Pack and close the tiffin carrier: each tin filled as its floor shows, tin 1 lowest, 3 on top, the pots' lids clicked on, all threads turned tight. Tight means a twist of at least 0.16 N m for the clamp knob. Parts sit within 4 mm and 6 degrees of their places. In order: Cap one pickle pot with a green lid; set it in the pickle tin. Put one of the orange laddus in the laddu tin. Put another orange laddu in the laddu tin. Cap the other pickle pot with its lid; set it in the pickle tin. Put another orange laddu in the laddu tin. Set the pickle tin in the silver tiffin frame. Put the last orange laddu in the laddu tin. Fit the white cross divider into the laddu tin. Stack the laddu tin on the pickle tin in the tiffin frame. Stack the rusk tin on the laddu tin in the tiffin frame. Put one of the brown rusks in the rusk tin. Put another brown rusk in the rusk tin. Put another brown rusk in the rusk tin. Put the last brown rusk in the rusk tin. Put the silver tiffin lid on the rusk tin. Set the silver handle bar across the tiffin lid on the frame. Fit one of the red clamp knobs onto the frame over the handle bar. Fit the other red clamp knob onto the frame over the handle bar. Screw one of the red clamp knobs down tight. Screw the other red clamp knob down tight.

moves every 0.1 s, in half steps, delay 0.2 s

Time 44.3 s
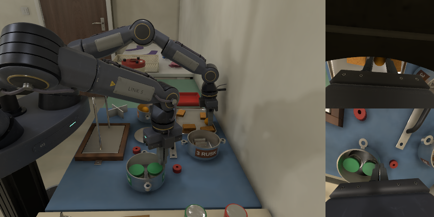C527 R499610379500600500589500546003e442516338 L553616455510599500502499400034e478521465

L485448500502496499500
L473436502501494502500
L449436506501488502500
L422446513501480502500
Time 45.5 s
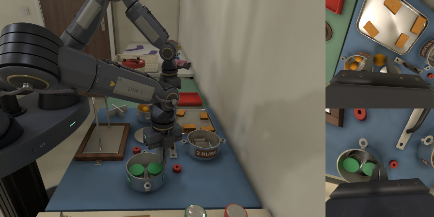C527 R499610379500600500589500546003e442516338 L498596464505600503551500414034e447478470

L406516516499476503500
L426514511499480503500
L449510506499486503500
L470504504
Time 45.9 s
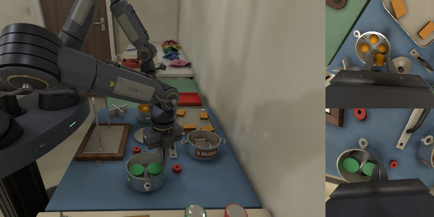C527 R499610379500600500589500546003e442516338 L481599466503600503564500423034e440473472

L484502501500498500500
hold
hold
hold
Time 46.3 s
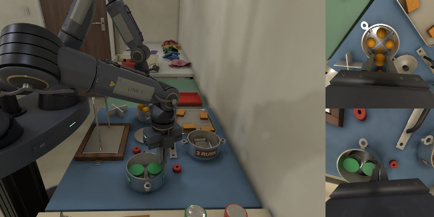C527 R499610379500600500589500546003e442516338 L477600467503600503567500425034e439473472

hold
L501504502
L501514504
L501530502
L500540500
L500542500
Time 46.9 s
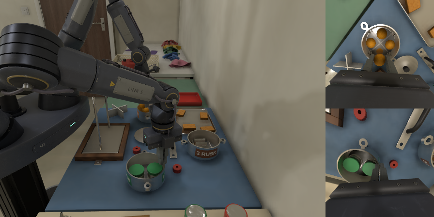C527 R499610379500600500589500546003e442516338 L477603467503600503567500425034e442475472

L497538499
L497532499
L497526499
L497516499
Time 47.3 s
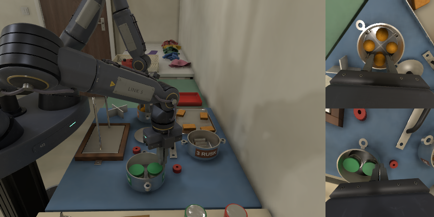C527 R499610379500600500589500546003e442516338 L477612467502600503566500425034e450480469

L497508499
L498502501
hold
hold
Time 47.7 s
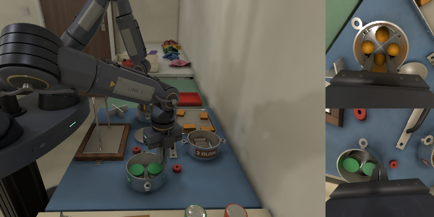C527 R499610379500600500589500546003e442516338 L477615467503600503567500425034e452482469

hold
L497498499500500500510
L497498499500500500507
hold
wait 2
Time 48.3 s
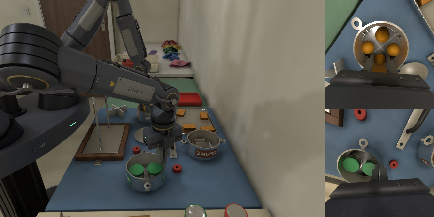C527 R499610379500600500589500546003e442516338 L477615467503600503567500425043e452482469

hold
hold
hold
R497490499 L497490499
R497482499 L497482499
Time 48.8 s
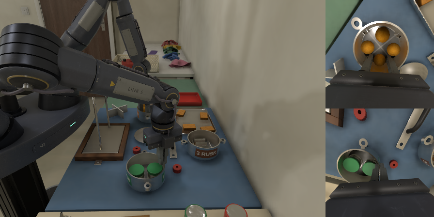C527 R499610379500600500589500546003e442516338 L477615467503600503567500425041e452482469

R497464499 L497474499
R496450501 L497470499
R492430507 L496462499
R487416513 L496456499
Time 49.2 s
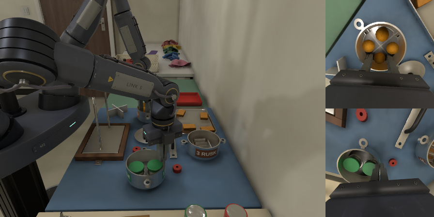C527 R499603379500600500589500546003e440513337 L477611467503600503567500425041e448478470

R479398519500502500500 L490458501
R471388528500504500500 L483468506
R467380534e470446510 L474476511499500503500
R465376534499504503500e470452512 L468482512
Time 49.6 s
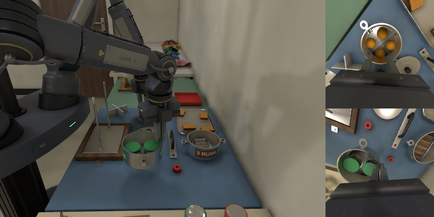C527 R495584383501600500590499544003e434501338 L476603468503600503567500425041e440473472

R466380532499504503500 L459492515498502501500
R464388537500504500500 L450500520
R458406545 L443504525499502503500
R448430555500502500500 L439506526
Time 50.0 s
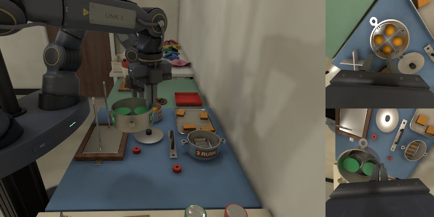C527 R487556392500600500591500541003e427491341 L466601472502600501566500425041e434471476

R434458570501504502500 L440506528
R423478580 L439506526498502501500
R420490585500504500500 L447506524
R423496581 L456504519
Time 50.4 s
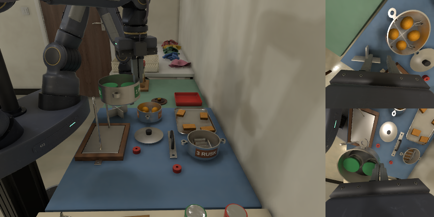C527 R475548405500600500592500540003e422484347 L455602477501600500565500424041e429469480

R434498570501502502500 L466502513501500502500
R443498558 L473502509501502502500
R452498547501502502500 L480502509
R463498535 L483500507
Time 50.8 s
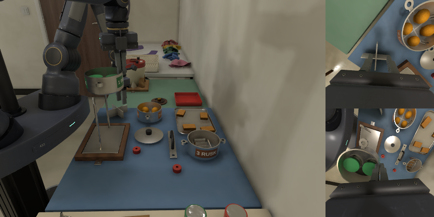C527 R460548422500600500593500538003e420480354 L447603480500600500564500423041e426469482

R474498523
R483498514 L496498499
hold
hold
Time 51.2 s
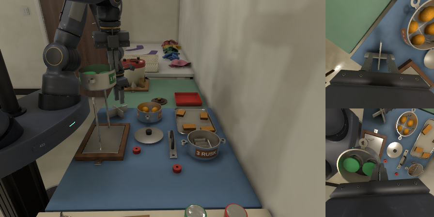C527 R456548426500600500593500537003e419479357 L446603481500600500564500423041e426469482

hold
hold
hold
R495496497
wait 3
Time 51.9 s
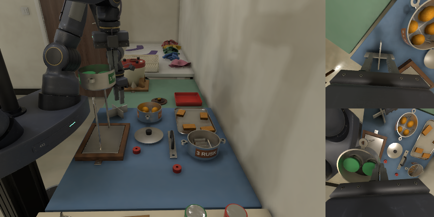C527 R455548426500600500593500537003e419479357 L446603481500600500564500423041e426469482

R499506498498502501500e508508499 L497504499500500500475
R499518498 L497510499
R499534498498504501500 L499518498
R497544499 L499520498
R496546499501502502500 L497522497
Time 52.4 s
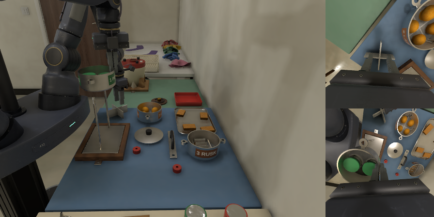C527 R456551426500600500593500536003e421481357 L446605481500600500564500423034e429470482

R497538499 L497520497
R497530499 L497518499
R497524499 L498514501
R497516499 L498510501
